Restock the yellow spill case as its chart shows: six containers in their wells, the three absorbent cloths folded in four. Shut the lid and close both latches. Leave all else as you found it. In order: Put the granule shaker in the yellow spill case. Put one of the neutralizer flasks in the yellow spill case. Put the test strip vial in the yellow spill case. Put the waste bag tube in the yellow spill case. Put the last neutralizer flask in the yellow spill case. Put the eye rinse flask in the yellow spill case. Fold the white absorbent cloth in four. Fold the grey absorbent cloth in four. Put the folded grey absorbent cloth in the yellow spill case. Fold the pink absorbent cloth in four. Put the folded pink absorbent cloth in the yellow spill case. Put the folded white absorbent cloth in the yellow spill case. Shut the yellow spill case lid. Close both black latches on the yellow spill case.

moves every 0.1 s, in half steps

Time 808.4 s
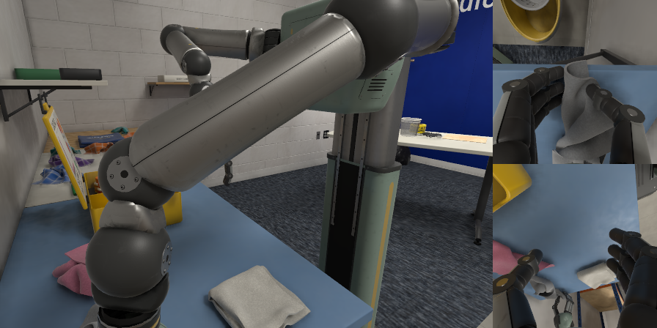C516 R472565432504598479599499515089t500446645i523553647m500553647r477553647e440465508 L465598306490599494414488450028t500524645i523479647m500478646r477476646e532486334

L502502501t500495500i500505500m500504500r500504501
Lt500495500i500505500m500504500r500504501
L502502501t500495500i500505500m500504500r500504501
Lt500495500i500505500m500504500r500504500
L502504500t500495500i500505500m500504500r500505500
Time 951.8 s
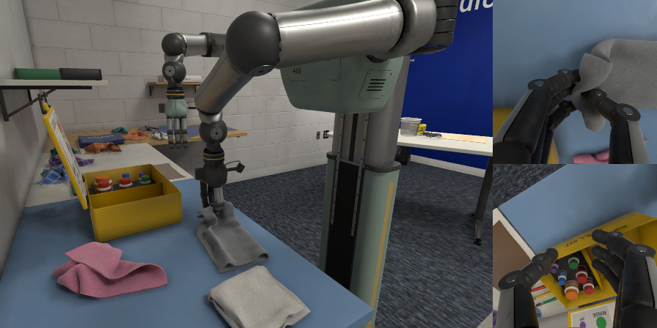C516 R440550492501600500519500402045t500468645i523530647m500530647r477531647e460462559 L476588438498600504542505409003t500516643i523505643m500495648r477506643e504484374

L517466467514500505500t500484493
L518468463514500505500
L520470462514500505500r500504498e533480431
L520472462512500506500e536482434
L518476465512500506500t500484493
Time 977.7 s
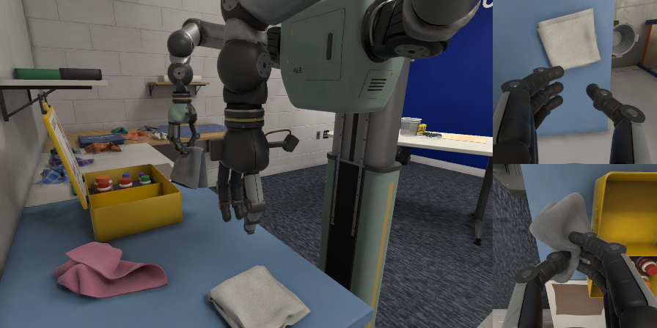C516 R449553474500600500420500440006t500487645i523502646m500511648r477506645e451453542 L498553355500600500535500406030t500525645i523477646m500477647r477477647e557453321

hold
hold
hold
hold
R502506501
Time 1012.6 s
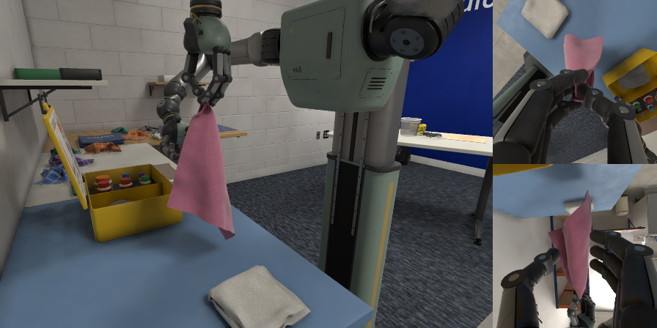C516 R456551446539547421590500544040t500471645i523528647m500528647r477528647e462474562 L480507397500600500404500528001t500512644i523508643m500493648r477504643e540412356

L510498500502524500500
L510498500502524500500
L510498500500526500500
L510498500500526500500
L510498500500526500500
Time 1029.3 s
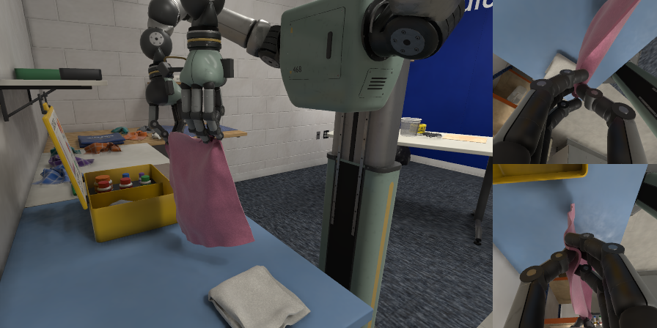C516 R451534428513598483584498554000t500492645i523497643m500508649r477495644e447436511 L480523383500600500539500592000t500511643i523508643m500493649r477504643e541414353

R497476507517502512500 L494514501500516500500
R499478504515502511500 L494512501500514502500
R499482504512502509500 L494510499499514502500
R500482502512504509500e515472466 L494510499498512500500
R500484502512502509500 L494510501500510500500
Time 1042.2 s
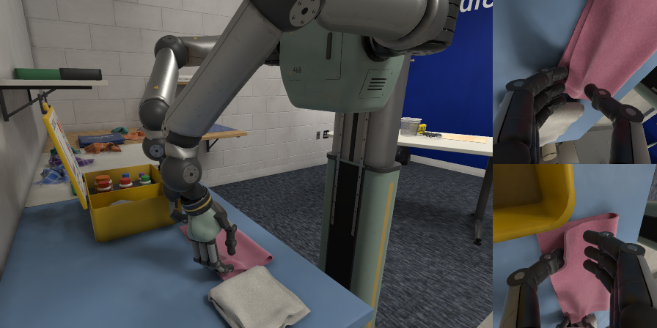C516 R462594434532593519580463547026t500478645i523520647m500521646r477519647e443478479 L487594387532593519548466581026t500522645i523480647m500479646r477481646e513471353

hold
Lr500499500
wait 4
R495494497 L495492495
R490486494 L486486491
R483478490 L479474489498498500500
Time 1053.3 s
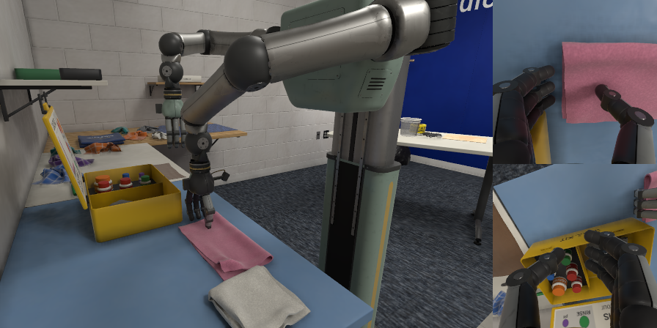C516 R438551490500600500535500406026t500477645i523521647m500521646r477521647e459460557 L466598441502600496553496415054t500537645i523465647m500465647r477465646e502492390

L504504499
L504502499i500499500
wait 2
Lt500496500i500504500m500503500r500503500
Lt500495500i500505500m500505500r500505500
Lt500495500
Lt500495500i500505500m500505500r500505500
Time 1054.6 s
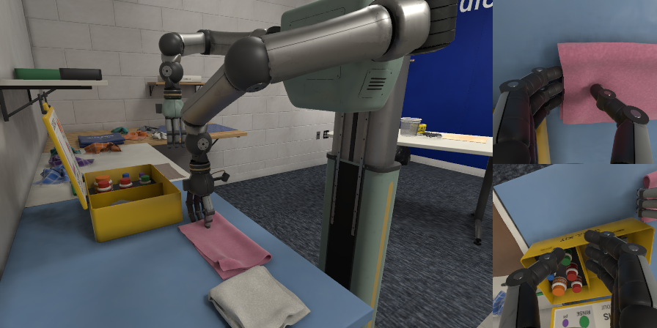C516 R438550490500600500535500406026t500477645i523521647m500521646r477521647e459460557 L466599441502600496553495415035t500529645i523476647m500476647r477476647e502492391

Lt500494500i500505500m500505500r500505500
Lt500499500i500505500m500505500r500505500
Li500505500m500505500r500505500
L502502501i500505500m500505500r500505500
Li500505500m500505500r500505500
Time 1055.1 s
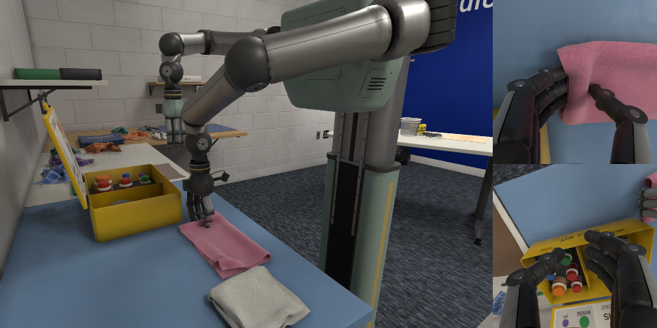C516 R438551490500600500535500406026t500477645i523521647m500521646r477521647e459460557 L466599441502600496553495415027t500529645i523483647m500484647r477484647e502492391

L504504501i500505500m500505500r500505500
Li500505500m500505500r500505500
Li500505500m500505500r500505500
Li500505500m500505500r500505500
Li500505500m500505500r500505500
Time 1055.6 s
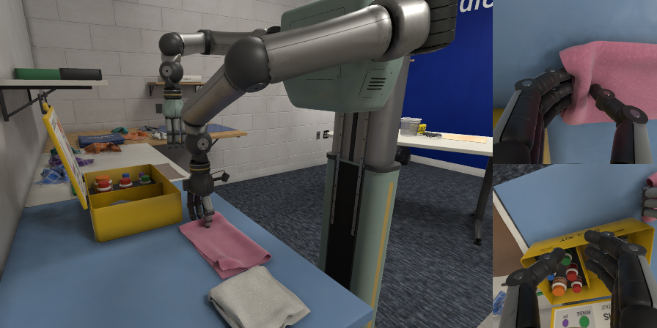C516 R438551490500600500535500406026t500477645i523521647m500521646r477521647e459460557 L466599441502600496553495415020t500529645i523490647m500491647r477491647e502492391

Li500506500m500505500r500505500
Li500506500m500505500r500506500
Li500506500m500506500r500506500
Li500506500m500506500r500506500
Lt500491498i500504498m500504498r500504498
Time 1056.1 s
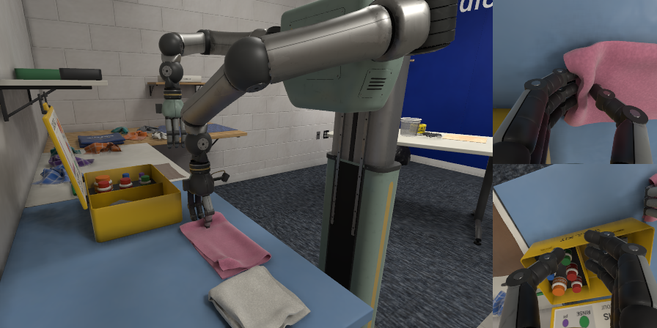C516 R438550490500600500535500406026t500477645i523521647m500521646r477521647e459460557 L466599441502600496553495415013t500528645i523498647m500498647r477498647e502492391

Lt500482495i500508496m500507496r500507496
Lt500476491i500510494m500510494r500509494
Lt500480493r500508496
hold
L502504500i500503499
Lt500483494i500503499m500511495r500506497
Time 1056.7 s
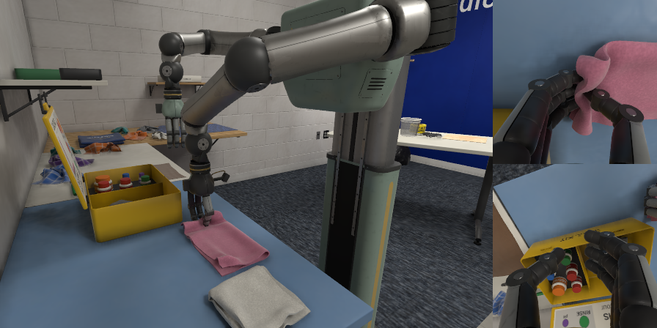C516 R438550490500600500535500406026t500477645i523521647m500521646r477521647e459460557 L466599441502600496553496415004t500520643i523507643m500498646r477504644e502492391

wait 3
L502502500
hold
Lm500512495
L502504501i500503498
hold
Lt500483493
Lr500506497
Li500503499
hold
hold
L505494497
L508488492503500503500
L511480487505500505500
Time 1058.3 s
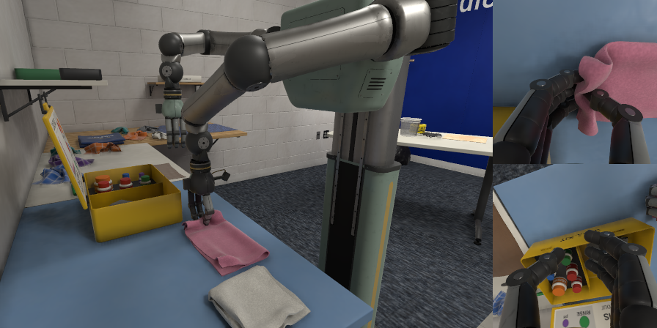C516 R438551490500600500535500406026t500477645i523521647m500521646r477521647e459460557 L467598440501600497553497415004t500519643i523507643m500497647r477504644e502491388

L513470485507500504500m500513494r500506497
L516460480507500504500
L519458475509498504500
L522460472509498504500
L521462468510500506500
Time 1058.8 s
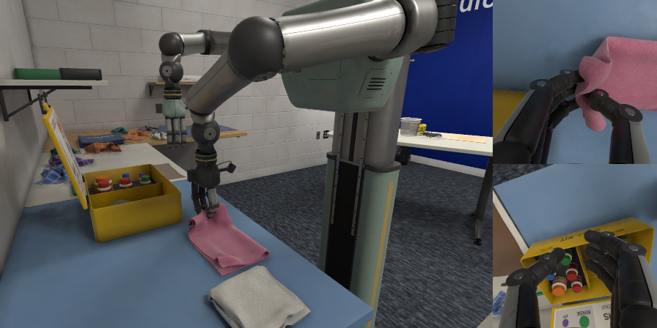C516 R438550490500600500535500406026t500477645i523521647m500521646r477521647e459460557 L471588435497600504553505416004t500519643i523507643m500497647r477504644e505487373

L523468466512500507500
L525470465512500507500
L526470463512500507500m500514494
L526470463512500506500r500506497e538484434
L523476468510500506500t500484493e536482442
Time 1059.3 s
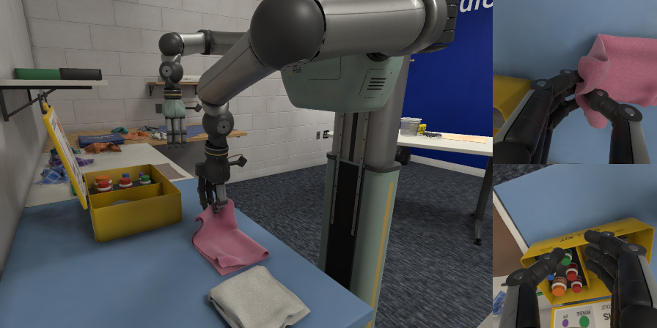C516 R438550490500600500535500406026t500477645i523521647m500521646r477521647e459460557 L477580425490598515553518417004t500518643i523507643m500497647r477504644e514483353

L520480471510500506500e536490451
L515484478e528494463
L513488485504500501500e521498475
L509492494
hold
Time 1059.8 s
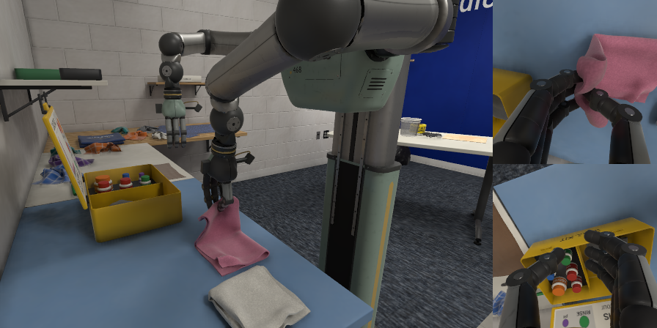C516 R438550490500600500535500406026t500477645i523521647m500521646r477521647e459460557 L480576420487597520552524418004t500518643i523507643m500497648r477504644e521481344

hold
L502500500
hold
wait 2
L503500497
hold
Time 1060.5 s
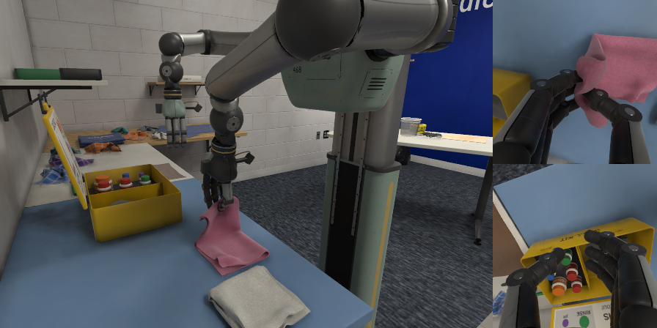C516 R438551490500600500535500406026t500477645i523521647m500521646r477521647e459460557 L480576420487597520552524418004t500518643i523507643m500497648r477504644e521481344

hold
hold
L508500492505500503500
L515504484508500506500
L523508474512502507500i500503498
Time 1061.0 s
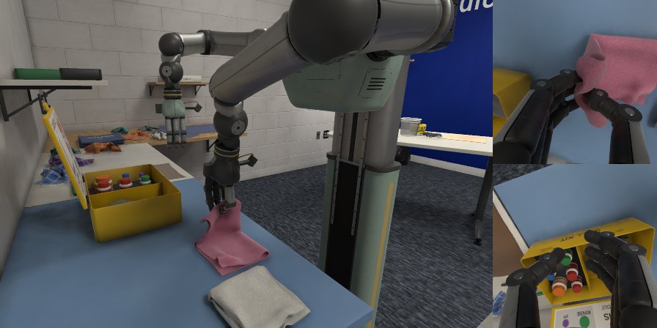C516 R438551490500600500535500406026t500477645i523521647m500521646r477521647e459460557 L482577418485596524551529419004t500518643i523507643m500497648r477504644e525482340

L527510467514502509500
L529512465517500510500
L529514466517500510500
L525520467514502509500
L524526470512502509500
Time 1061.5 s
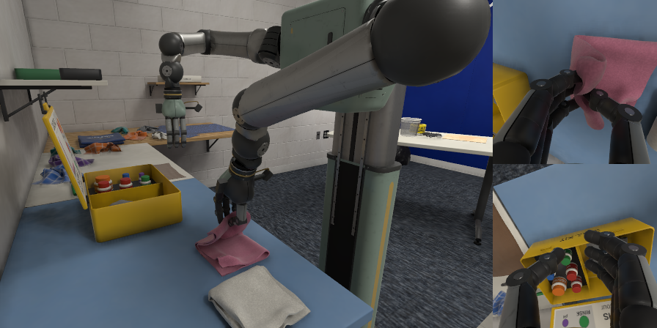C516 R438550490500600500535500406026t500477645i523521647m500521646r477521647e459460557 L488581409477590537547544423004t500517643i523508643m500496648r477504644e544488327

L522530472510500508500
L521532475510500506500e546518485
L519534477509500504500
L518534479507500504500
L513526485505500505500
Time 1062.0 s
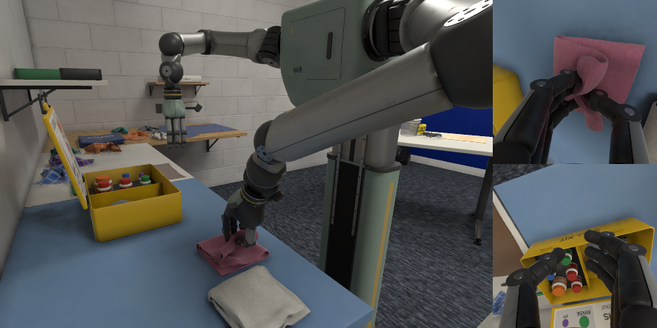C516 R438550490500600500535500406026t500477645i523521647m500521646r477521647e459460557 L493590403473585544544552427004t500517643i523508643m500496648r477504644e557494322

L511520487505500503500i500503499
hold
L504502499
hold
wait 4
L500498502
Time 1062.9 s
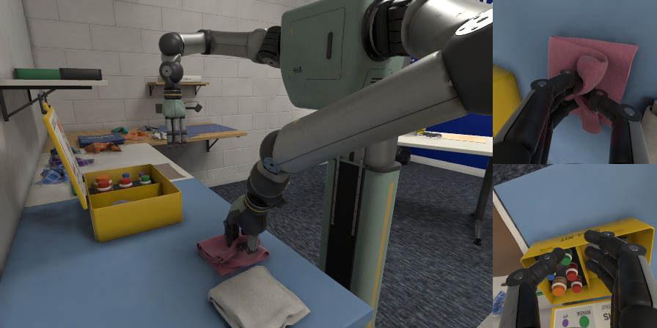C516 R438550490500600500535500406026t500477645i523521647m500521646r477521647e459460557 L494592402472584546544554428004t500517643i523508643m500496648r477504644e560495322

hold
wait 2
Lt500487495i500500499m500512494r500504498
Lt500495499i500488502m500500497r500491501
L502498500t500504502i500477504m500486499r500480502
Lt500508503i500473504m500482499r500476502
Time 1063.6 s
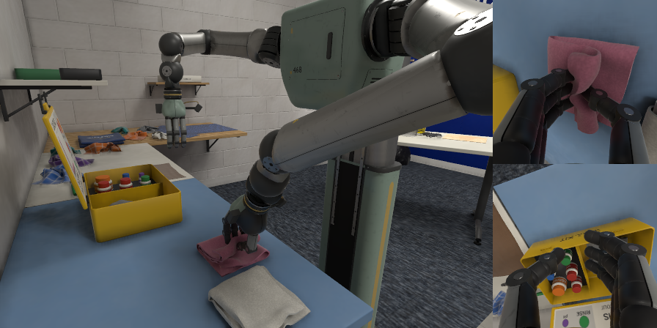C516 R438550490500600500535500406026t500477645i523521647m500521646r477521647e459460557 L493592402472584545544554428011t500518643i523493646m500489647r477492646e560495322

Lt500510502i500479502m500483499r500480501
Lt500506501m500491499r500489500
Lm500497500
Lr500499500
hold
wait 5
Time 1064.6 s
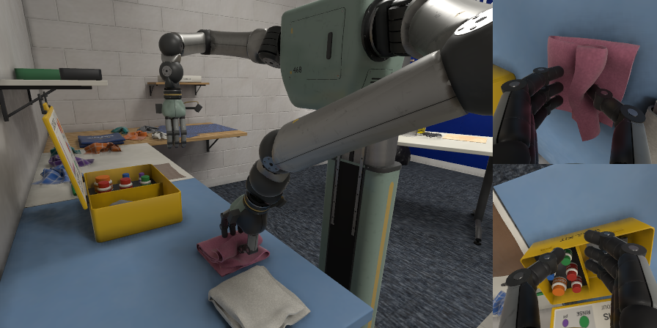C516 R438550490500600500535500406026t500477645i523521647m500521646r477521647e459460557 L493592402472584546544554428031t500525645i523477647m500477647r477477646e560495322

L503498497495500497500
L506498492490500494500
L507498488486500491500
L511500487481500488500
L512498483476500485500
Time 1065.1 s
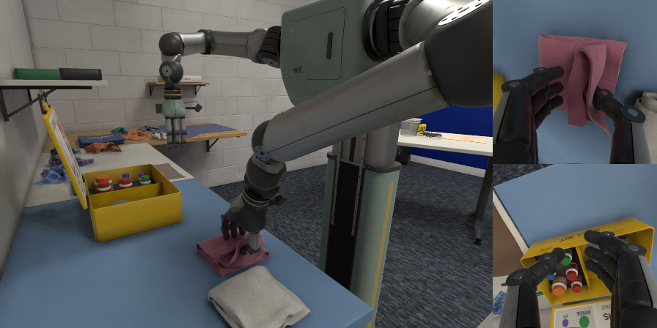C516 R438550490500600500535500406026t500477645i523521647m500521646r477521647e459460557 L495592400477590537547543423031t500525645i523477647m500477647r477477646e555493323

L515498478474500484500
L514498474474500484500e443476521
L516498474472500484500e440474524
L518496471472500484500
L518492473474500484500
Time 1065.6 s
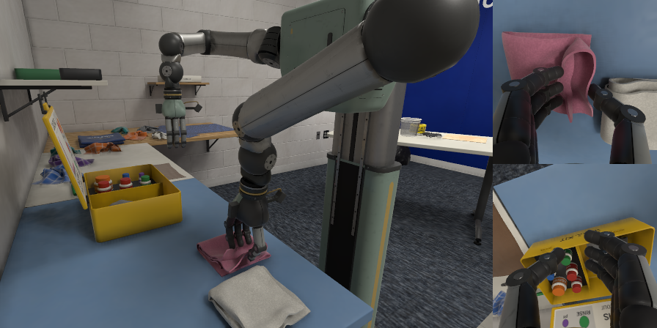C516 R438551490500600500535500406026t500477645i523521647m500521646r477521647e459460557 L499592392492599513552515416031t500525645i523477647m500477647r477477646e541487328

L516484474481500488500
L515478476486500491500
L511472479490502494500
L507468484
L501464485498502499500
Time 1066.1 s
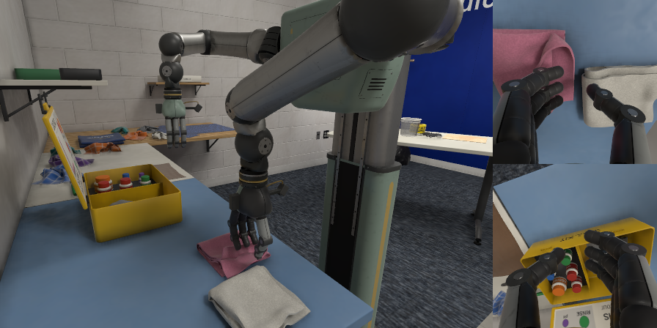C516 R438551490500600500535500406026t500477645i523521647m500521646r477521647e459460557 L502586386499600501552501414031t500525645i523477647m500477647r477477646e537481330

L499464486498504499500
L495464487
L493466489500504500500
L491466490500504500500e501474498
L491466490500504500500e498470500
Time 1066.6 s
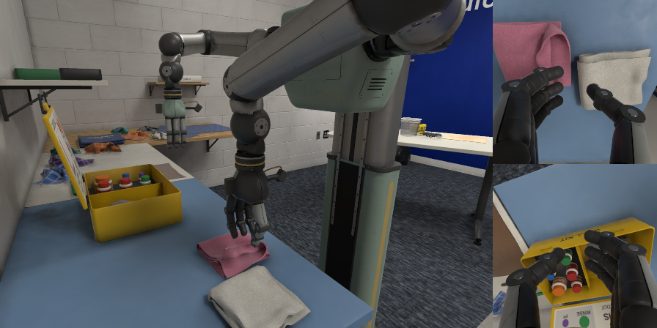C516 R438550490500600500535500406026t500477645i523521647m500521646r477521647e459460557 L500577383500600500549500413031t500525645i523477647m500477647r477477646e538475329

L491466490500504500500
L491468490500504500500
L491466488500504500500e502466500
L491466490500504500500e497454505
L492468492500504500500e496462507
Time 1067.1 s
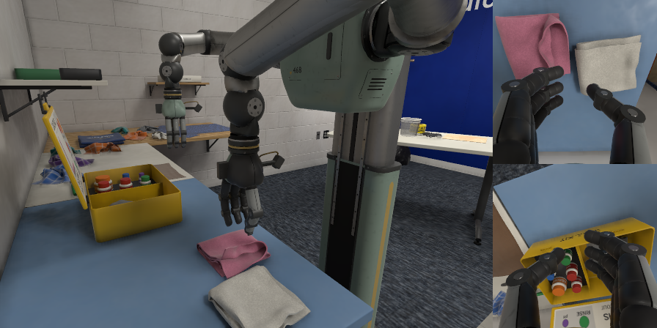C516 R438551490500600500535500406026t500477645i523521647m500521646r477521647e459460557 L497568380500600500545500411031t500525645i523477647m500477647r477477646e538465329

L492472492
L496480493500502500500
L499486494
hold
hold
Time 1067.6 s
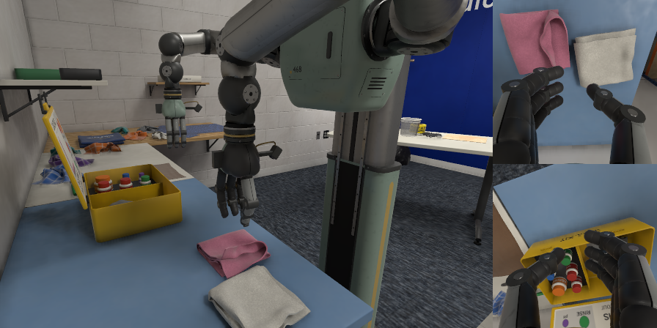C516 R438551490500600500535500406026t500477645i523521647m500521646r477521647e459460557 L495563379500600500544500410031t500525645i523477647m500477647r477477646e539461329

L502498500
hold
R504498499t500498500i500502500m500502500r500502500
R510500489t500495500i500505500m500505500r500506500 L503498497
R516502480500498498500t500491500i500508500m500509500r500509500 L504496493
R525504465498496499500t500492500i500508500m500508500r500508500 L505494486
R532506453496496499500t500494500 L504492483
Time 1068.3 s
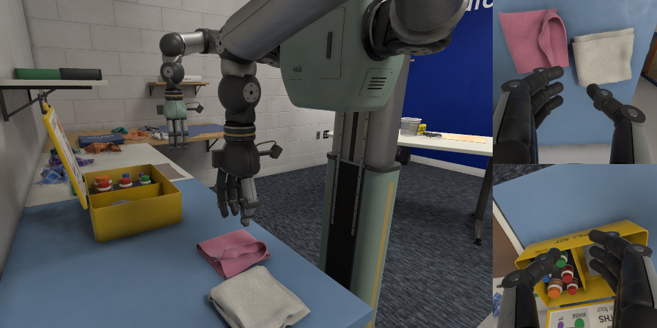C516 R441551486500600499536499407040t500471645i523528647m500528646r477528647e457459554 L496562377500600500544500410031t500525645i523477647m500477647r477477646e540461328

R538508444496496499500m500503500 L506490480
R543510437495496497500 L506488480
R544510434495496497500 L505488478
R542510435495496497500e471488439 L505490478
R544512434495494497500 L505490478
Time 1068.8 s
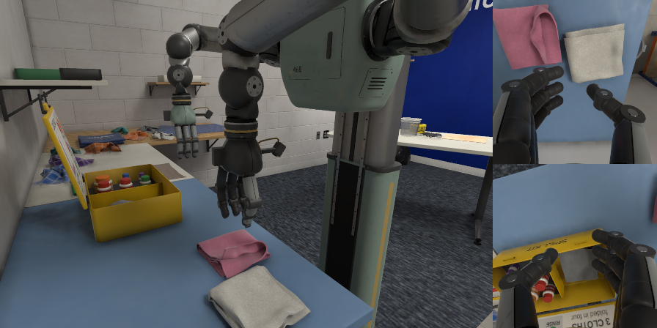C516 R451555469503600496540495408046t500468645i523531647m500531646r477531647e449457541 L496560372500600500544500410031t500525645i523477647m500477647r477477646e545460325

R544510434493494497500 L507488478
R544510434493496497500 L505488478
R545512436495496497500 L506488480
R543512437495496497500 L506488480500500498500e510482498
R541512437493496497500 L505488478e508476500
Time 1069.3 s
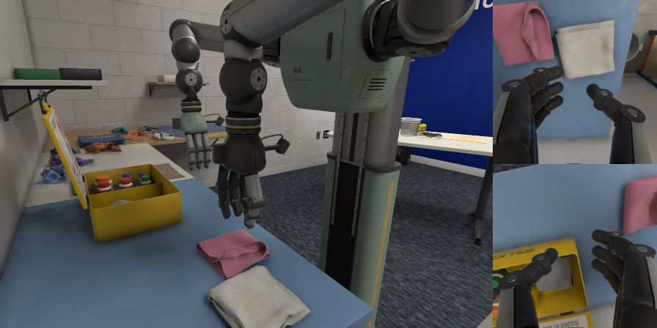C516 R462558451505599491544490411046t500468645i523531647m500531646r477531647e443458523 L497557366500600500544500410031t500525645i523477647m500477647r477477646e550457323

R541518437493494497500 L505488478e510478500
R541526439493494497500 L506490480e514482497
R538532444493496497500 L506490480
R536540444493496496500 L505488478
R533546447493496496500e495534446 L505488478
